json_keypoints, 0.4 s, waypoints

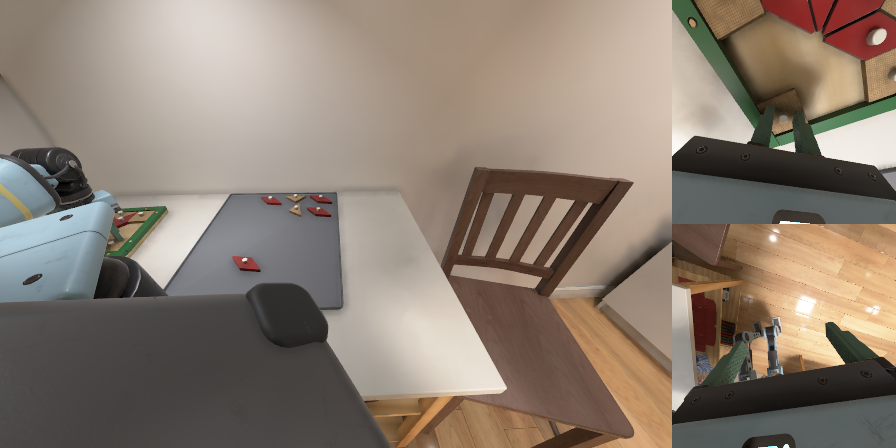R 386 -277 275, 0 0 -100, 0 -100 0, 110. L -66 767 36, 0 0 -100, 89 46 0, 27. Base. Head 57 37. Camera 195 73 428, 43 67 -60, 84 -54 0
{"right": {"points": [385.5, -276.6, 395.4, 385.6, -211.6, 275.4, 385.5, -341.6, 275.4]}, "left": {"points": [-66.3, 767.3, 155.9, -45.8, 777.5, 35.9, -87.2, 756.0, 36.0]}, "base": [0.0, 0.0, 0.000], "head": [0.999, 0.649]}

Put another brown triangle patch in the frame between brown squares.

{"right": {"points": [385.3, -276.6, 395.5, 385.4, -211.6, 275.6, 385.4, -341.6, 275.5]}, "left": {"points": [-55.5, 766.1, 180.9, -34.5, 776.0, 60.9, -76.2, 755.2, 61.0]}, "base": [-0.1, -0.1, 0.000]}
